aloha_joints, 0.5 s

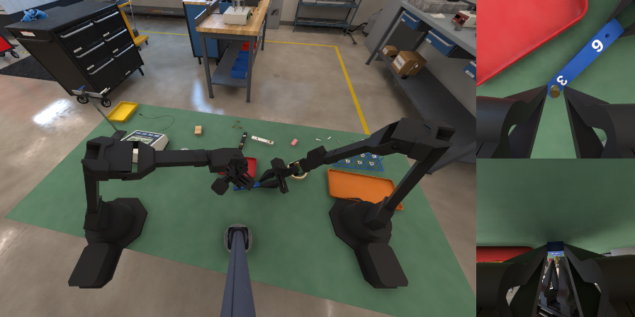R joints 46 17 136 107 44 -149, 226 -100 866, -13 82 -55, -99 -15 0, 19. L joints 72 33 79 0 69 -150, 209 5 885, -1 1 -100, -67 -74 0, 21. Head 0 55. Camera -88 0 1508, 57 0 -82, 0 -100 0
[1.257, 0.572, 1.373, 0.008, 1.211, -2.618, 0.31, 0.811, 0.298, 2.381, 1.875, 0.762, -2.606, 0.29, 0.000, 0.960]

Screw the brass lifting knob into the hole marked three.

[1.257, 0.572, 1.372, 0.008, 1.219, -1.510, 0.31, 0.811, 0.298, 2.381, 1.875, 0.762, -2.606, 0.22, -0.001, 0.960]
